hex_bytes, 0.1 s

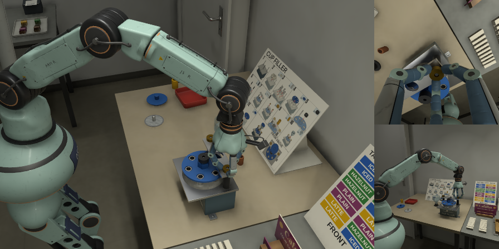R 105 746 737, 0 100 0, -77 0 -64, 21, tips 0 -19 145, 16 9 146, -17 8 145. Base. Camera 1727, -1 62 78, 100 2 0

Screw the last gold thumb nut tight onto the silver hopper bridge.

7FD8037FA806809AA7F398007C481F84F82D82F7AF827834800800800
